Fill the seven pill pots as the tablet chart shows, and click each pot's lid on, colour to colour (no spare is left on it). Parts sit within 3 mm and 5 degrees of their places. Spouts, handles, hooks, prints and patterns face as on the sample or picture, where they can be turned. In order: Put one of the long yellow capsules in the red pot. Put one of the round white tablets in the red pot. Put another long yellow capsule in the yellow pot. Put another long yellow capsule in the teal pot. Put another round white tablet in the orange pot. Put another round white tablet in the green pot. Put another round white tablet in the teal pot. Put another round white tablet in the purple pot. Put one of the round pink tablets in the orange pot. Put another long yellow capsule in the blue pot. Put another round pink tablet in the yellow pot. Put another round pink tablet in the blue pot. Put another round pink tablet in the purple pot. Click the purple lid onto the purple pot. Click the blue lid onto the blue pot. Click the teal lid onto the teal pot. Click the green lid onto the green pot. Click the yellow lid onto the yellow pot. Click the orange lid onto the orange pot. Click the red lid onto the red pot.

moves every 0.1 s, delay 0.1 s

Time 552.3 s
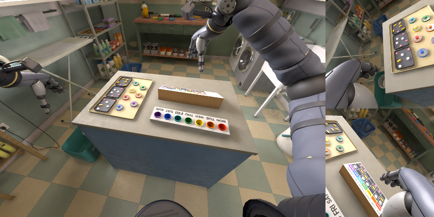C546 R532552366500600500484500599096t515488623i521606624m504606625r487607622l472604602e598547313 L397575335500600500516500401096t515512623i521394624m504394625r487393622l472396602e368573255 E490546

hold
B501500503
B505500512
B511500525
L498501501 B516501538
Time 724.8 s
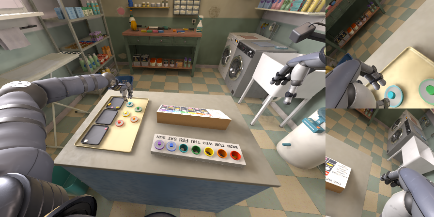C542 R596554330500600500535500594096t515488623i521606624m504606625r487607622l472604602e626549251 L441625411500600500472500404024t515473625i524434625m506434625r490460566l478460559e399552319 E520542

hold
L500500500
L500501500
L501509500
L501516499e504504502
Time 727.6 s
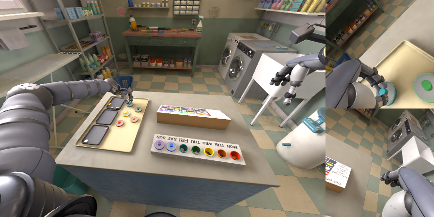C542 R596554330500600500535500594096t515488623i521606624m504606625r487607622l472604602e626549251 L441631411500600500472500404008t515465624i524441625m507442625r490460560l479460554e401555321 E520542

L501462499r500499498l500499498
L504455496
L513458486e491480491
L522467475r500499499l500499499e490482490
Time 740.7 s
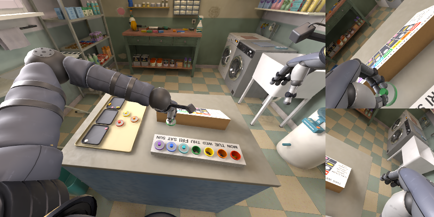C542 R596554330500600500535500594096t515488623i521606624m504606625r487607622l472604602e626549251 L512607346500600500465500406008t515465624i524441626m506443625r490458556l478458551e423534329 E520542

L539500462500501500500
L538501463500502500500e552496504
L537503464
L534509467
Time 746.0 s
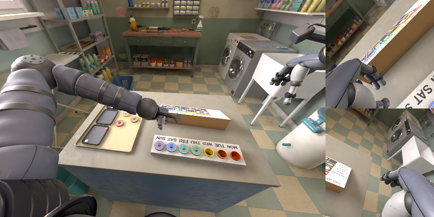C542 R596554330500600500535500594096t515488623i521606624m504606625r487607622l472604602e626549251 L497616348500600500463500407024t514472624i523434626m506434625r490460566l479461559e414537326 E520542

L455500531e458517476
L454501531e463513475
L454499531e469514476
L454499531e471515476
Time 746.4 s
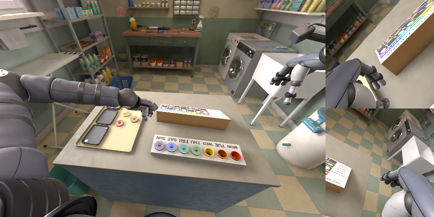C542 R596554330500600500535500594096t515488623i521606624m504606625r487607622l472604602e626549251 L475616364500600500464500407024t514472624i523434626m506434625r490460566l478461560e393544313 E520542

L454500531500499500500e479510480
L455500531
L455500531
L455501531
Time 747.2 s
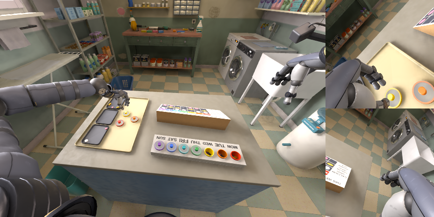C542 R596554330500600500535500594096t515488623i521606624m504606625r487607622l472604602e626549251 L440620387501600500465500406024t514472624i523434626m506434625r490460566l478461560e383549304 E520542

L500514501
hold
L500500499
hold
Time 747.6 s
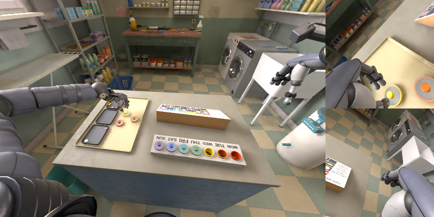C542 R596554330500600500535500594096t515488623i521606624m504606625r487607622l472604602e626549251 L440625388500600500466500406024t514472624i523434626m506434625r490460566l478461560e384551305 E520542

hold
hold
L501508500
L501516501
L501518501
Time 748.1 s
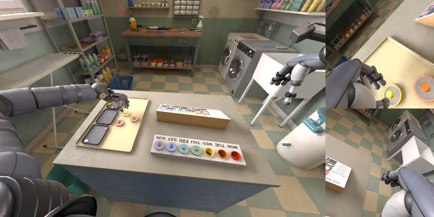C542 R596554330500600500535500594096t515488623i521606624m504606625r487607622l472604602e626549251 L440626388500600500466500406024t514472624i523434626m506434625r490460566l478461560e384551306 E520542

L500515500
L500508500
hold
Lt501500500
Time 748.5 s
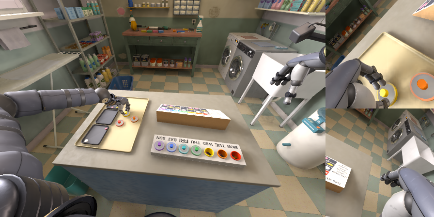C542 R596554330500600500535500594096t515488623i521606624m504606625r487607622l472604602e626549252 L440632388500600500466500406024t514473624i523434626m506434625r490460566l478461560e386552307 E520542

hold
Lt501496500i501505500m500504500
Li500506500m500505500
Lt500495500i500506500m500505500
Lt500496500i500506500m500505500
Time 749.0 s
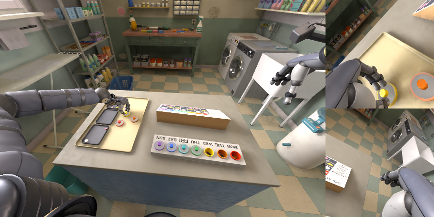C542 R596554330500600500535500594096t515488623i521606624m504606625r487607622l472604602e626549252 L440632388500600500466500406018t515470624i524437626m506437625r490460566l478461560e386552307 E520542

Lt500496500i500506500m500505500
Lt500501500i500506500m500505500
Li500502499m500505500
Lm500506500
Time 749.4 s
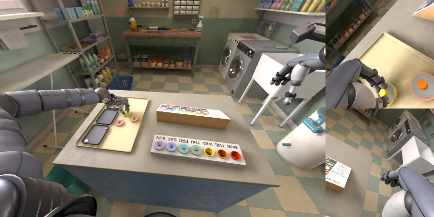C542 R596554330500600500535500594096t515488623i521606624m504606625r487607622l472604602e626549252 L440632388500600501466501406010t515468625i524443626m506442626r490460566l478461560e386552307 E520542

Lt500498500i500501500m500501500
Lt501493499i499505499m500501499
Lt501488497i499507498m500502498r500500497l501500498
Lt501486496i498507497m499505497
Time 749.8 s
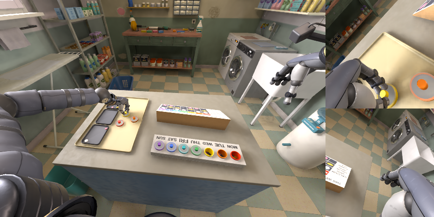C542 R596554330500600500535500594096t515488623i521606624m504606625r487607622l472604602e626549252 L440632388500600500466500406010t515470625i524444626m506445626r490460566l478461560e386552307 E520542

Lr500500497l501499497
Li498507498m499506498r500500497l501500497
hold
L500498500r500500497l500500498
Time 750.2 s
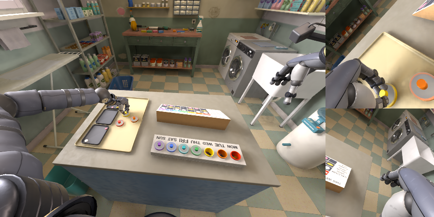C542 R596554330500600500535500594096t515488623i521606624m504606625r487607622l472604602e626549252 L440632388500600500466500406008t514468624i524445626m506445625r490460562l479460556e386552307 E520542

L500493500m500505497r500500497l500500498
L500483500
L501474499r500499497l500499498
L507465495e495491493
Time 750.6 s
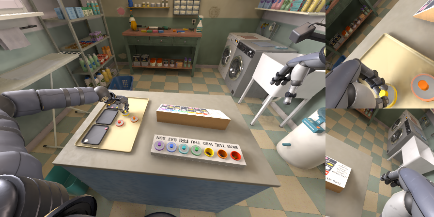C542 R596554330500600500535500594096t515488623i521606624m504606625r487607622l472604602e626549251 L440629388500600500466500406008t514468624i524445626m506445625r490460559l479461554e385552306 E520542

L515462490500501500500e496489494
L529471483m500505498r500499499l500499499
L539485476499501500500
L544494473
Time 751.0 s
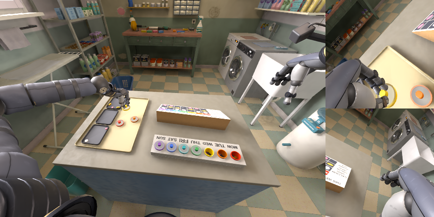C542 R596554330500600500535500594096t515488623i521606624m504606625r487607622l472604602e626549252 L447615384500600501465501406008t514468624i524445626m506445625r490459557l478459552e383548304 E520542

L546498472500501500500r500499499l500499499
L546500472500502500500e515493516
L545500472e518492518
L545500472e521494520
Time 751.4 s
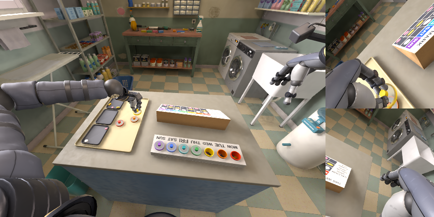C542 R596554330500600500535500594096t515488623i521606624m504606625r487607622l472604602e626549251 L466613372500600500463500407008t514468624i524445626m506445625r490458556l478458551e388546310 E520542

L546501472499502500500e525495522
L546500472e529494523
L545500472500502500500e533493523
L545500472e538495523
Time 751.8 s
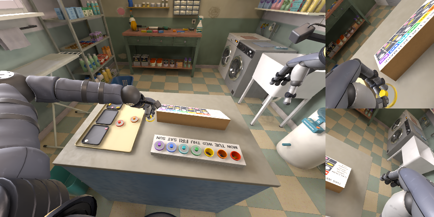C542 R596554330500600500535500594096t515488623i521606624m504606625r487607622l472604602e626549251 L486613359500600500461500408008t514468624i524445626m506445625r490458556l478458551e399544319 E520542

L545499472500502499500e539495521
L545500472e543497520
L545500472500501500500e546498519
L546500472500501500500e551497516
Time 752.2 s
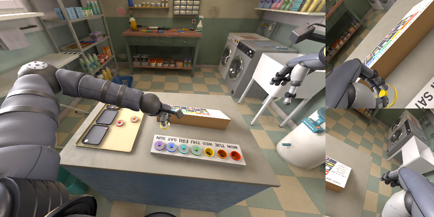C542 R596554330500600500535500594096t515488623i521606624m504606625r487607622l472604602e626549251 L505613347500600500459500409008t514468624i524445626m506445625r490458556l478458551e417542328 E520542

L545500472500502500500e552498512
L545499472e552500509
L545500472500501500500e553501506
L545500472500501500500e553500502
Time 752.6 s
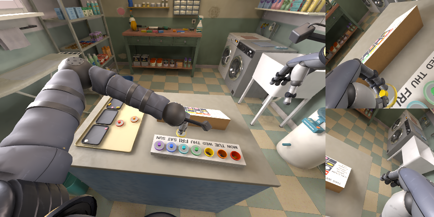C542 R596554330500600500535500594096t515488623i521606624m504606625r487607622l472604602e626549251 L525613335500600500457500410008t514468624i524445626m506445625r490458556l478458551e439541334 E520542

L545500472500501500500e553502498
L543501474500501499500e549504495
L538503476500501499500
L527508483500501500500
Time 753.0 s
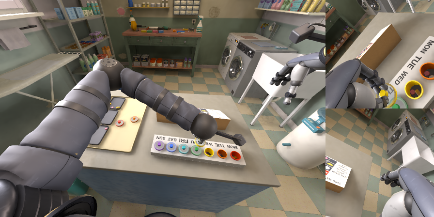C542 R596554330500600500535500594096t515488623i521606624m504606625r487607622l472604602e626549251 L544613323500600500456500410008t514468624i524445626m506445625r490458556l478458551e462542333 E520542

L515512490
L506509497i498508497r499499499
L501504499
hold
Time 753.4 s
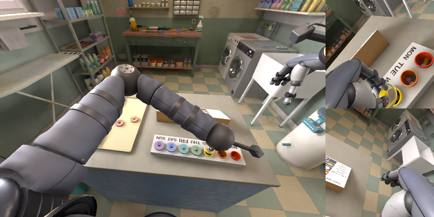C542 R596554330500600500535500594096t515488623i521606624m504606625r487607622l472604602e626549251 L552617318500600500455500411008t514468624i524445626m506445625r490457556l478458551e472546331 E520542

hold
L501506500
L502512500
L502512500
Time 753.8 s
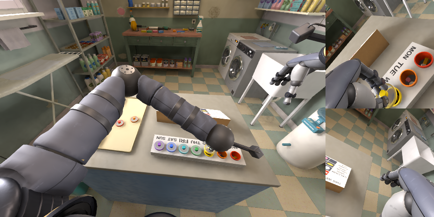C542 R596554330500600500535500594096t515488623i521606624m504606625r487607622l472604602e626549252 L552618318500600500455500411008t514468624i524446626m506445625r490457556l478458551e472546331 E520542

L501510500
L500508500
L500506500
L499505500e502499499
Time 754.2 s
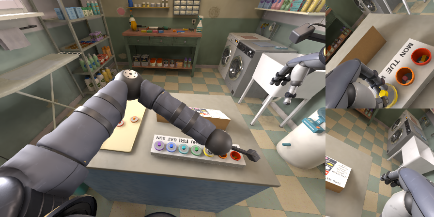C542 R596554330500600500535500594096t515488623i521606624m504606625r487607622l472604602e626549251 L553623318500600500455500411008t514468624i524446626m506445625r490457556l478458551e473549331 E520542

L499506500
hold
L500507500
hold
